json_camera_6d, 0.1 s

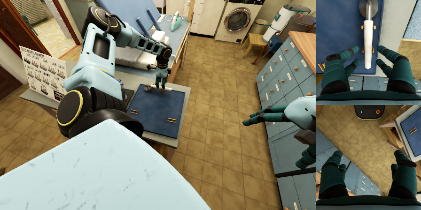R 301 82 313, 0 60 80, -59 -65 48, 112, tips 19 -66 131, 19 66 131, -19 66 131, -19 -66 131. L 25 -134 776, 0 60 80, 26 -78 58, 39, tips 18 27 131, 19 -28 131, -19 -27 131, -19 27 131. Base. Head 54 53. Camera 633, 0 -59 -81
{"right": {"position": [0.301, 0.082, 0.313], "rotation": [-0.808, 0.473, -0.350, -0.589, -0.649, 0.482], "gripper": 0.112, "thumb": [0.019, -0.066, 0.131], "index": [0.019, 0.066, 0.131], "middle": [-0.019, 0.066, 0.131], "ring": [-0.019, -0.066, 0.131]}, "left": {"position": [0.025, -0.134, 0.776], "rotation": [-0.967, -0.205, 0.153, 0.256, -0.777, 0.575], "gripper": 0.039, "thumb": [0.018, 0.027, 0.131], "index": [0.019, -0.028, 0.131], "middle": [-0.019, -0.027, 0.131], "ring": [-0.019, 0.027, 0.131]}, "base": [0.000, 0.000, 0.000], "head": [0.942, 0.933]}

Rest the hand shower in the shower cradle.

{"right": {"position": [0.301, 0.082, 0.313], "rotation": [-0.808, 0.473, -0.350, -0.589, -0.650, 0.481], "gripper": 0.112, "thumb": [0.019, -0.066, 0.131], "index": [0.019, 0.066, 0.131], "middle": [-0.019, 0.066, 0.131], "ring": [-0.019, -0.066, 0.131]}, "left": {"position": [0.027, -0.123, 0.791], "rotation": [-0.967, -0.205, 0.153, 0.256, -0.777, 0.575], "gripper": 0.038, "thumb": [0.019, 0.027, 0.131], "index": [0.019, -0.028, 0.132], "middle": [-0.019, -0.028, 0.131], "ring": [-0.019, 0.028, 0.131]}, "base": [0.000, 0.000, 0.000], "head": [0.941, 0.933]}
